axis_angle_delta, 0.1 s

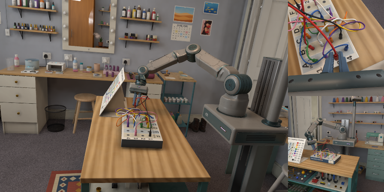R 565 -232 928, 23 56 -79, 93 -38 1, 11. Base. Camera 774 1093 1393, -18 -94 -29, -98 16 9

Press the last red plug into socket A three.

position: 0.8 1.7 -0.8; rotation: 0.18 -0.56 0.81 0.4; gripper: 0.0
